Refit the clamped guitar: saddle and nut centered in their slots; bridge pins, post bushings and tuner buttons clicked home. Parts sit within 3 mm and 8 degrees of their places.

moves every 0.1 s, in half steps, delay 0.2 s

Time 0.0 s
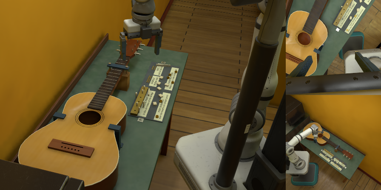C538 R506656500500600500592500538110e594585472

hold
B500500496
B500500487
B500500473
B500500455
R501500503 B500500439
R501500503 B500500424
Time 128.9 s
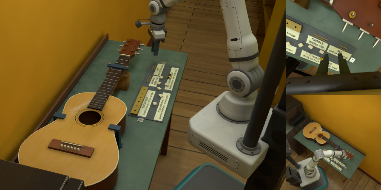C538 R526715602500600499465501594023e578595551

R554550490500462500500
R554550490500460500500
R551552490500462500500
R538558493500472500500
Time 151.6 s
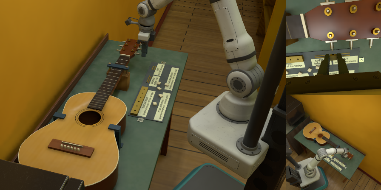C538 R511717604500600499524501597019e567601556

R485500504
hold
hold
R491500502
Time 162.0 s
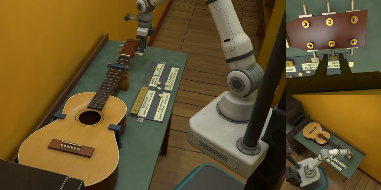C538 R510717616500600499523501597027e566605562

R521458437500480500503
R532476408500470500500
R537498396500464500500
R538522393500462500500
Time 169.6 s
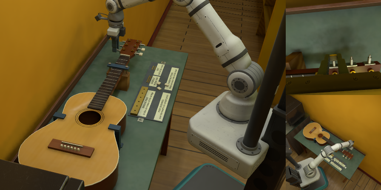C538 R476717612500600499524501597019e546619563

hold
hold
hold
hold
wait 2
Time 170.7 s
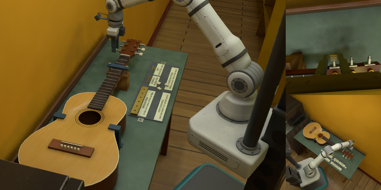C538 R476715612500600499524501597027e547618563

R569468458500510500500
R586486447500512500500
R593498444500512500500
R593500444500512500500
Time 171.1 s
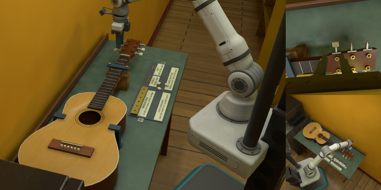C538 R486708605500600500528500596030e557607556

R590506443500512500500
R589516445499512498500
R584536448499512498500
R577554452499512498500
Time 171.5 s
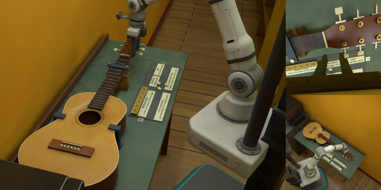C538 R505709594500600500537500593030e570597548

R570566457500514500500
R564572459500512500500
R560576463500512500500
R552576469499510498500
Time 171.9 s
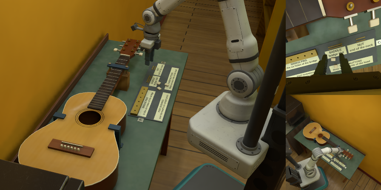C538 R521720584500600500545500589030e574595545

R533568481
R515558490500502500500
R503544498
R500530500
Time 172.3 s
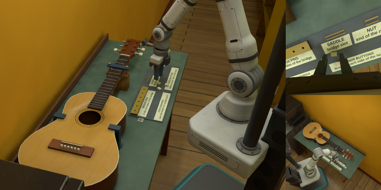C538 R530734579500600499550500587030e570598549

R500514500
hold
hold
hold
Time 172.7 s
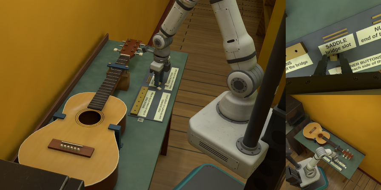C538 R530740578500600500550500587030e567599551

hold
R498500501
R498500501500500500470
hold
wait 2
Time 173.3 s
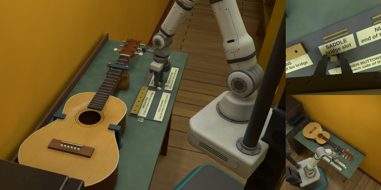C538 R530740579500600500550500587023e567600551

hold
hold
R501482502
R499460508
R492436532500494500500
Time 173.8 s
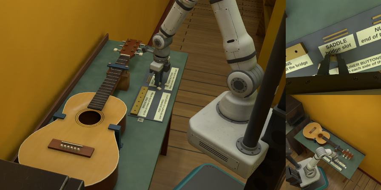C538 R530740579500600500550500587019e568599551

R485426561500490500500
R480420580499486498500
R476420586500486500500
R477422587500486500500
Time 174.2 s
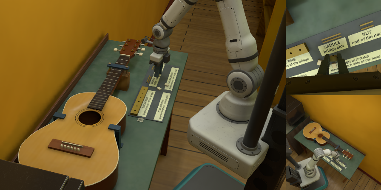C538 R528727587500600499546501589019e574596549

R477428590502486499500
R475442597502486499500
R473460604500486500500
R473492604500484500500
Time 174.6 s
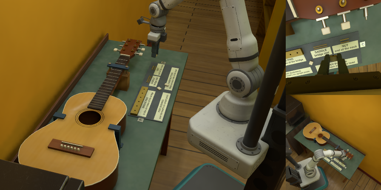C538 R523711605500600499536501593019e575597554

R477522593500484500500
R485542555503488500500
R493544521501492502500
R500528500
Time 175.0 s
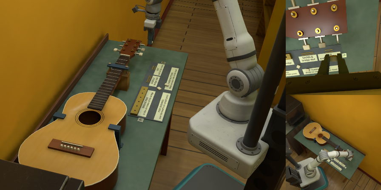C538 R517711625501600498526501596019e569605565

hold
hold
hold
hold
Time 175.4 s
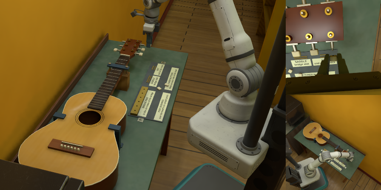C538 R517716626500600499524501597019e568606567

hold
R491502502
R482504504
R481506505
R485502504
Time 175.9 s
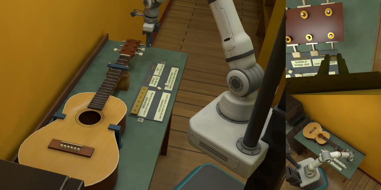C538 R516717626500600499524501597019e567607567

R487500503
R487500503
R491500502
R496498501
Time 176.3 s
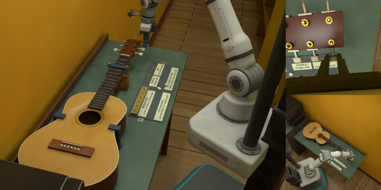C538 R513717627500600499524501597019e566608568

hold
hold
R491500502
R487500503
R482500504501500502500
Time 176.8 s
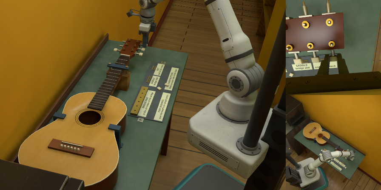C538 R512717627501600499524501597019e565609568

R481500505
R479500506
R481500505
R485500504
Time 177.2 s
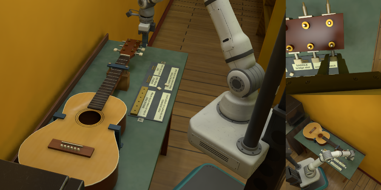C538 R512717627502600498524501597019e564610569

R491500502
R496500501
R500500500
R502500499
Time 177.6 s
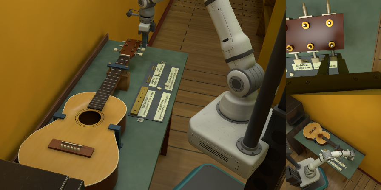C538 R512717627501600499524501597019e565609568

hold
hold
R502500499500500500510
R502500499500500500508
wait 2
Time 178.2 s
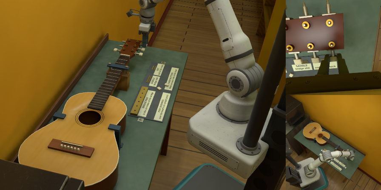C538 R512717627500600499524501597019e565608568

hold
hold
R501490502
R501472502
R505458491500494500503
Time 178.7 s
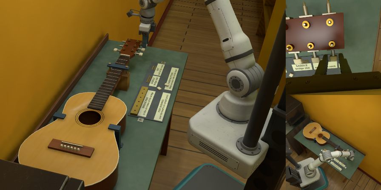C538 R512717627500600499524501597027e566608568

R514454473500482500500
R522464457500470500500
R527482450500464500500
R529498446500460500500
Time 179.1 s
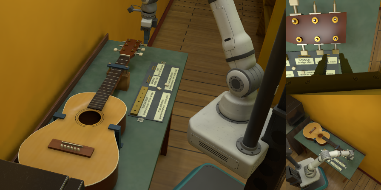C538 R515708622500600500513500599030e570603562

R529506446500460500500
R529508446500460500500
R527514448499460498500
R526520449499460498500
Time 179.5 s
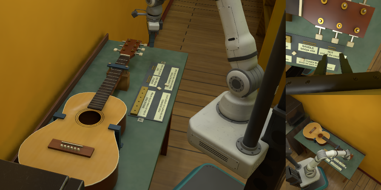C538 R521709612500600500485500599030e575598555

R527524450500460500500
R525526452500460500500
R525528452500460500500
R524532453500460500500
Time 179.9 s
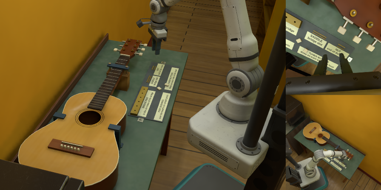C538 R526713601500600500457500590030e578595550

R525532454500460500500
R525532454499460498500
R525532454499462498500
R525534452500462500500
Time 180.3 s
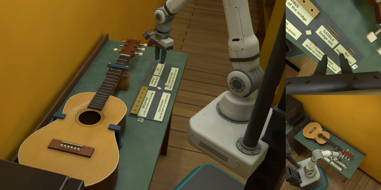C538 R531720592500600500433500575030e579594548

R527532453500460500500
R525534454500460500500
R525536454500460500500
R520544461500468500500
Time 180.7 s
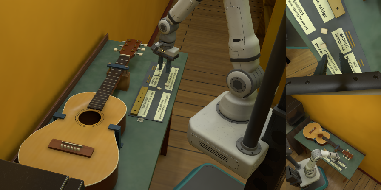C538 R537727582500600500415500553030e579593545

R513552474500480500500
R505552491
R503542498498496501500
R502526499
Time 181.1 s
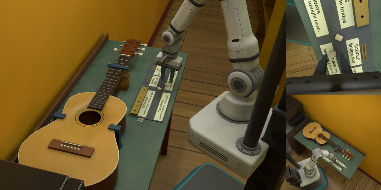C538 R540737577500600500408500539030e574595548

R500510500500500500500
hold
hold
R500500500
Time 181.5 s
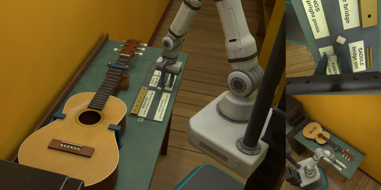C538 R540740577500600500408500538030e572597550

R500500500500500500470
hold
hold
hold
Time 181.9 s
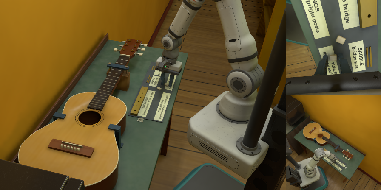C538 R540740577500600500408500538020e572597550

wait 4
R500484500
R497464502500504500500
R480444513500514500500
R461436528500526500500
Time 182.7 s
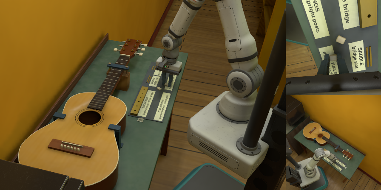C538 R540738577500600500408500538019e574596548

R449434538500536500500
R447434540500538500500
R444434539500538500500
R444436539500538500500
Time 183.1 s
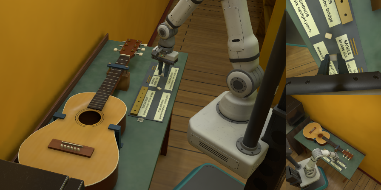C538 R532725582500600500417500556019e578593545

R444442542500540500500
R442448543500540500500
R439460546500538500500
R433472548500538500500
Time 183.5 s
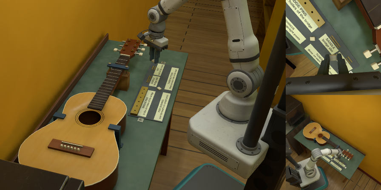C538 R520713591500600500435501576019e576594546

R429484552500538500500
R426494554500538500500
R427500556501538502500
R427500556501540502500
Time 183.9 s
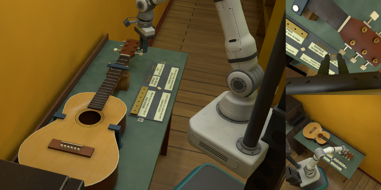C538 R506707601501600499458501591019e567600553

R426500554501540502500
R424500555500538500500
R424500555500538500500
R426502554501538502500
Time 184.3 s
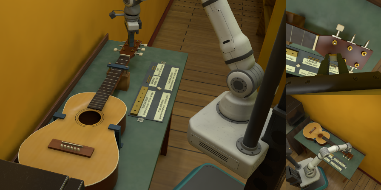C538 R491708612501600499485501599019e556610561

R435512547501538502500
R450524537501536502500
R472532522501528502500
R489530509501518502500
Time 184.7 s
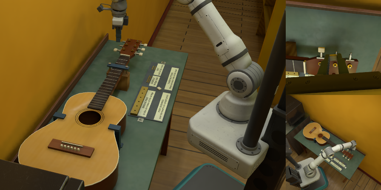C538 R477709622501600499512501599019e546623569

R498518501500510500500
hold
R500500500500500500500
hold
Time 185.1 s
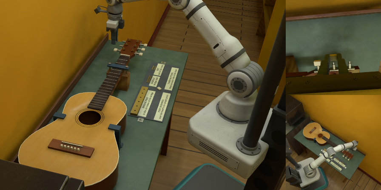C538 R474714624501600499524500597019e544626570

R502500499
R508510497
R513516494
R518514493
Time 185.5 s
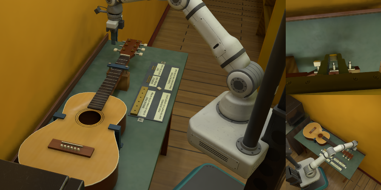C538 R474715624500600500524500597019e545626570

R516508495
R518502496
R516500498
R513498497
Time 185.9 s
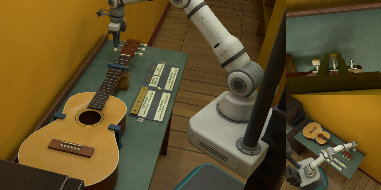C538 R478717623500600499524500597019e546624569

hold
hold
R509500498
R513500497
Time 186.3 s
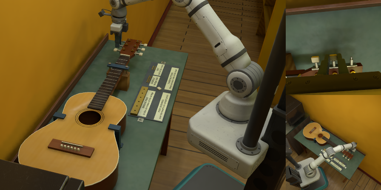C538 R479717623500600500524500597019e547623569

R518500496
R519500495
R521500494
R519500495
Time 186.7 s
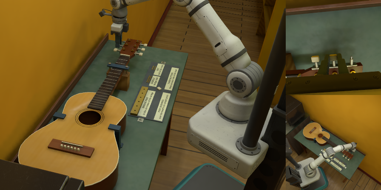C538 R479717623498600500524500597019e548621569

R515500496
R510500497
R504500499
R500500500
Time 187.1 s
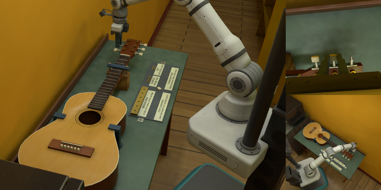C538 R479717623498600500524500597019e548622569

hold
R498500501
hold
hold
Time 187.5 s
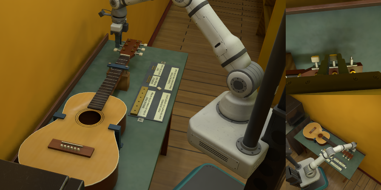C538 R479717623500600499524500597019e547623569

R498500501500500500510
R498500501500500500508
hold
hold
R499498498
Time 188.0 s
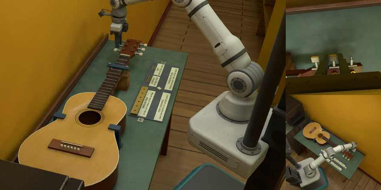C538 R479717623500600499524500597027e547623569

R490498500
R480500503
R475502507
R475500507
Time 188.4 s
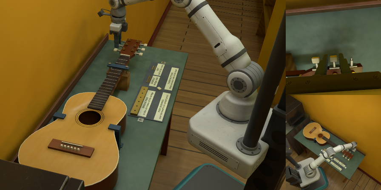C538 R477717623501600499524500597027e546625570

R484500502
hold
hold
R503500500500500500482
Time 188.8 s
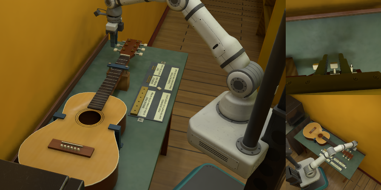C538 R474717624501600499524500597027e543628570

hold
hold
R500498500
hold
hold
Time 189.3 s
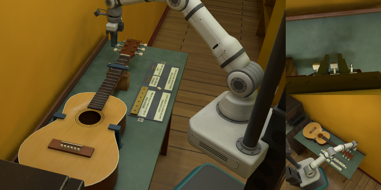C538 R474717624501600499524500597012e543628571

hold
R504500499
R510500497
R513498497
R513498497
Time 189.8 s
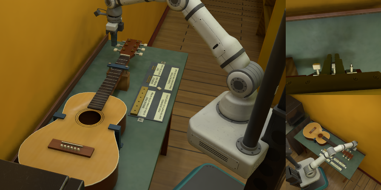C538 R474718624501600499524500597007e544627570

R518498496500500500500
R522498495
hold
hold
